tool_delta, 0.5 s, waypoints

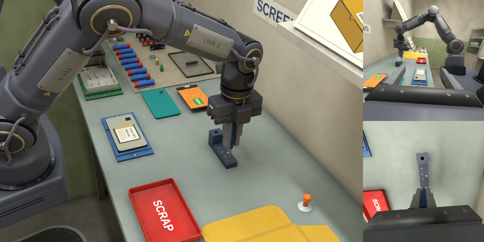R 121 565 723, 0 100 0, 93 0 37, 12. L -236 477 1053, 37 0 -93, -93 0 -37, 94. Base. Camera 640, 1 58 82, 100 -1 0

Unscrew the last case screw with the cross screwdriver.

R500500501500500500488 L500500500 B500500500
